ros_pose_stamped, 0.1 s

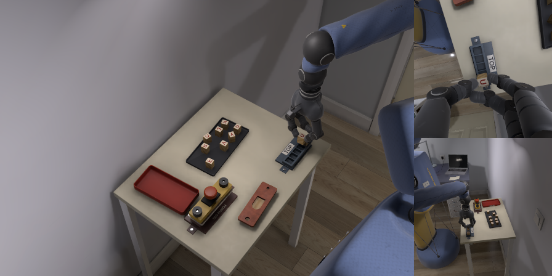R 578 -246 88, -3 -1 -100, 100 6 -3, 0, tips 0 -21 177, 15 17 179, -15 -14 154. Camera -121 514 1294, 55 -32 -77, -53 -85 -3
pose: {position: {x: 0.5777, y: -0.2459, z: 0.0876}, orientation: {x: -0.685, y: -0.728, z: 0.013, w: 0.006}}
gripper: {position: 0.0003}
thumb: {thumb_x: 0.0000, thumb_y: -0.0211, thumb_z: 0.1766}
index: {index_x: 0.0152, index_y: 0.0173, index_z: 0.1786}
middle: {middle_x: -0.0152, middle_y: -0.0139, middle_z: 0.1545}

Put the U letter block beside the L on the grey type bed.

pose: {position: {x: 0.5762, y: -0.2486, z: 0.0842}, orientation: {x: -0.698, y: -0.716, z: 0.016, w: 0.005}}
gripper: {position: 0.0002}
thumb: {thumb_x: 0.0000, thumb_y: -0.0143, thumb_z: 0.1743}
index: {index_x: 0.0152, index_y: 0.0121, index_z: 0.1769}
middle: {middle_x: -0.0152, middle_y: -0.0147, middle_z: 0.1533}
